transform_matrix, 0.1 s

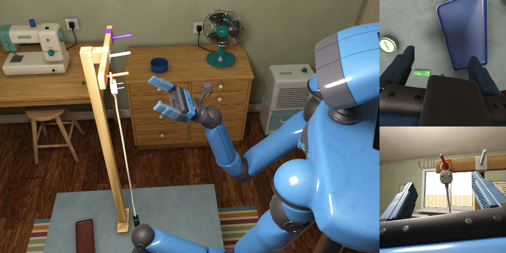R 507 119 764, 55 54 64, 59 -79 16, 94. L 470 334 127, 1 0 -100, 0 -100 0, 94. Base. Camera 83 822 1402, 30 -66 -68, -91 -42 0
right matrix: -0.591 0.592 0.549 0.507 -0.286 -0.789 0.543 0.119 0.755 0.164 0.635 0.764; gripper: 0.094
left matrix: 1.000 0.000 0.007 0.470 0.000 -1.000 0.002 0.334 0.007 -0.002 -1.000 0.127; gripper: 0.094
base: 0.000 0.000 0.000

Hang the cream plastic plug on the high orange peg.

done
